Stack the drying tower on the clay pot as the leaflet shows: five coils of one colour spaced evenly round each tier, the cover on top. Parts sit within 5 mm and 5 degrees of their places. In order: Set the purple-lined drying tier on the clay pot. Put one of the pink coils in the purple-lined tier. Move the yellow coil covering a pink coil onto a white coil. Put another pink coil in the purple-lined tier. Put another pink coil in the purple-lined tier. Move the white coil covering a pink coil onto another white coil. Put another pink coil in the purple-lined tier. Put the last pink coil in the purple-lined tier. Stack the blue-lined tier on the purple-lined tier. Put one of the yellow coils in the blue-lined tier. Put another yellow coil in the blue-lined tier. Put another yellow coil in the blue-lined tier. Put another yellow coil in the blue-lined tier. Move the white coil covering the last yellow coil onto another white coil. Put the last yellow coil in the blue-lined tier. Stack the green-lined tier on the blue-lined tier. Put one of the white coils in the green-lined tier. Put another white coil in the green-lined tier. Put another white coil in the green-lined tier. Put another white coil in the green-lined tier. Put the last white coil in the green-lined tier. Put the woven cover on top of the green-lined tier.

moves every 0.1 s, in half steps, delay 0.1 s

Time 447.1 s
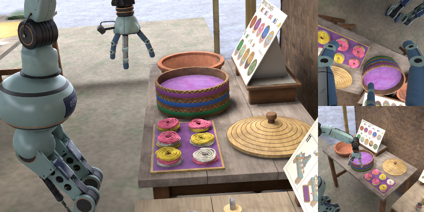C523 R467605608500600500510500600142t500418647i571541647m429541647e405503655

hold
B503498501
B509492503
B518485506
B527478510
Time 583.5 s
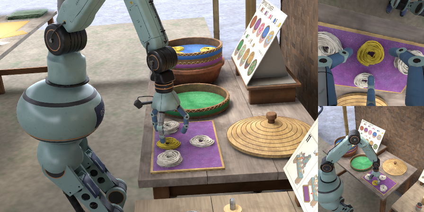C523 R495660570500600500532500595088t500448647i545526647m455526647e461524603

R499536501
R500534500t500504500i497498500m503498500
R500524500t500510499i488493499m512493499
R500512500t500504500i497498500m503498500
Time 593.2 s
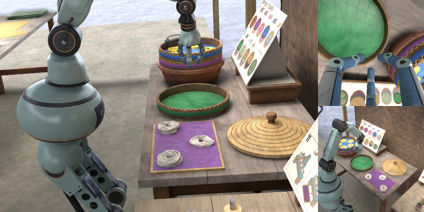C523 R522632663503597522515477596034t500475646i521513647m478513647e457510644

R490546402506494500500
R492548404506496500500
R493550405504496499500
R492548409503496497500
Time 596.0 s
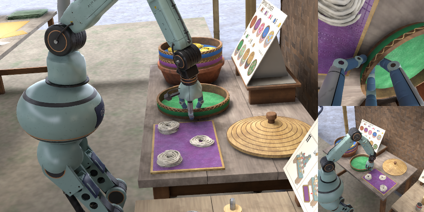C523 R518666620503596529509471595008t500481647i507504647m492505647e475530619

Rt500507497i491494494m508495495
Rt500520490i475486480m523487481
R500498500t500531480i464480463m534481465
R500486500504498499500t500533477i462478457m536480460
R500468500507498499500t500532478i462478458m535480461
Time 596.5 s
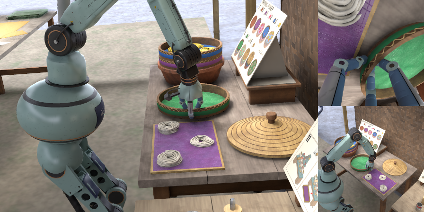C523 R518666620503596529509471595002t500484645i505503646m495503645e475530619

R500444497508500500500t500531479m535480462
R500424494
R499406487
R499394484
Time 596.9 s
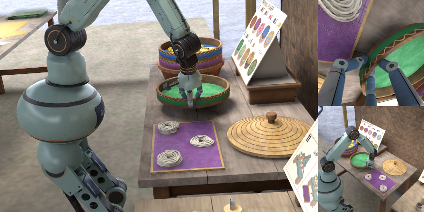C523 R518653619503595532508468594002t500485645i505503646m495503645e470524619

R499390487
R499394493504500501500t500530480
R500402511
R501410535i463478457
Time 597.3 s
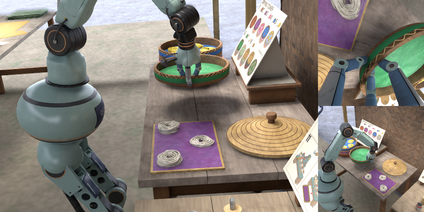C523 R517629617503595532509468594002t500485645i504503646m495503645e457513623

R503424562
R506438582
R506458593
R506472602
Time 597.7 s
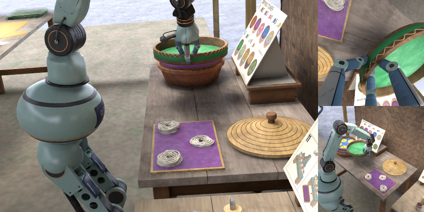C523 R518614632503595532509468594002t500485645i504503646m495503645e448506631

R506484605
R506494607i462478457m535480463
R507500609
R507504606m535481463
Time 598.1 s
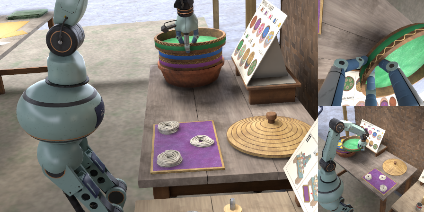C523 R519612655502595532509468594002t500485645i504503646m495503645e445504638

R507508606
R506510607
R506510607i462478456
R507508603
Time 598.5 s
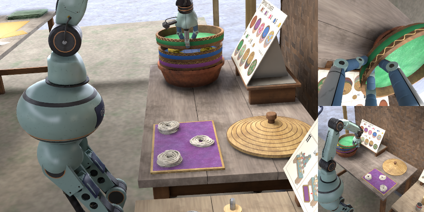C523 R520613679502595532508468594002t500485645i504503646m495503645e447505645

R507508592
R504508575
R504506555
R504502535
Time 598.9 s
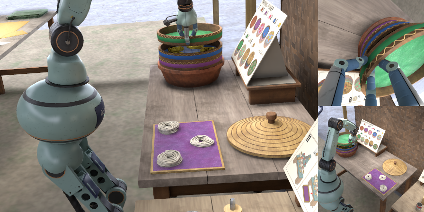C523 R521615697502595532508468594002t500485645i504503646m495503645e451508651

R501500518
R500500506
R500500500504500499500i462477455
hold
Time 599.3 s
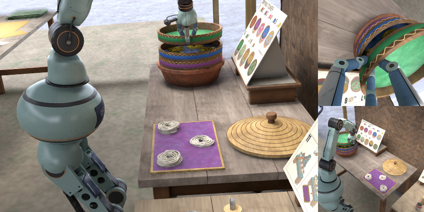C523 R521616701503594533508467594002t500485645i504503646m495503645e452508653

hold
R497516497504500499500m535481464
R496534499
R499540499
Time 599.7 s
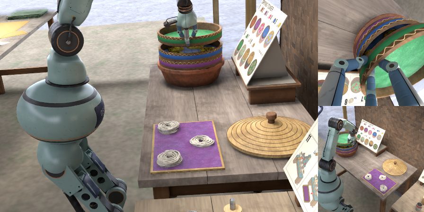C523 R521618700503594534508466594002t500485645i504503646m495503645e452509653

R500536500
R499524499
R500512500500500500500t500523486i468481468m529485475
Rt500508496i487492491m511494493
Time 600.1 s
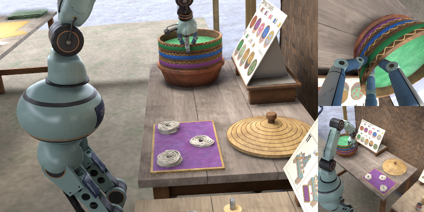C523 R521625700503594534508466594002t500485645i504503646m495503645e455511654

Rt500499500i501500500m499500500
Rt500497500i502501500m498501500
R500502500t500496500i504502500m496502500
Rt500492500i513507499m489506499
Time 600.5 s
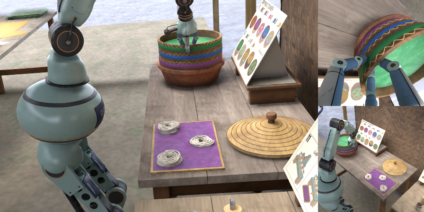C523 R521625700503594533508466594008t500481645i507505647m493505646e456511655

Rt500492501i514507499m487507500
Rt500497501i510505500m491505501
Rt500504501i503502501m497502501
Ri499500501
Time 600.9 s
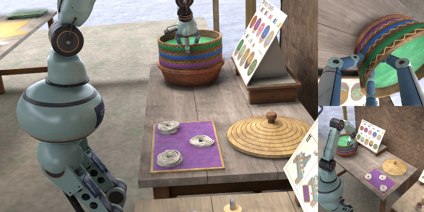C523 R521626700503594534508466594030t500475646i519511646m481511646e456511654

R500496500t500504500
R500484500i499499500
R500472500
R499460499500504500500
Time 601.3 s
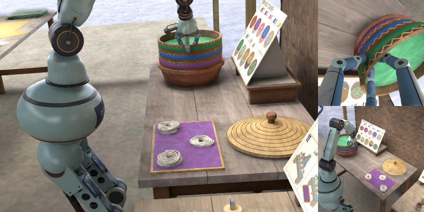C523 R521623700503594534508466594026t500479646i518511647m482511646e455511654

R499454493497510500500t500493500i505503500m495503500
R494460477496520501500t500482500i516509500m484509500
R492470460496528501500t500471500i525515500m475514500
R489480441494534503500t500476500i522513500m478512500
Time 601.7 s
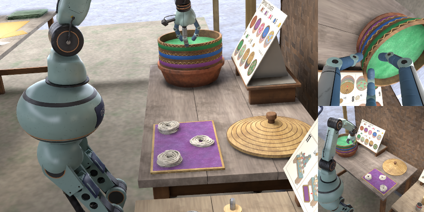C523 R520615697506595532519468593049t500467647i527516647m473516647e449507652

R487490428493536501500
R486500421493536501500
R484504417493536504500
R484510417493536504500m499501500
